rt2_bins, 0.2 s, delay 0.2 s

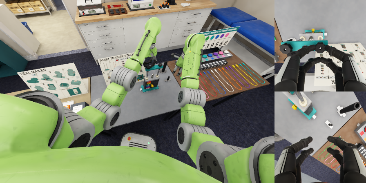R 654 -198 264, 12 0 -99, 94 -32 11, 40, tips 19 -28 147, 18 28 147, -18 28 147, -18 -28 146. L 625 35 312, 0 0 -100, -39 92 0, 21, tips 18 18 146, 18 -19 146, -18 -4 142, -18 6 142. Base. Camera 100 13 808, 49 10 -87, 19 -98 0

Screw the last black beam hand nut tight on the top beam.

0 128 128 128 128 128 128 175 128 128 128 128 128 128 128 128 128 128 128 128 128 124 128 127 128 68 243 128 128 128 128 128 128 128 128 128 128 128 128 128 128 128
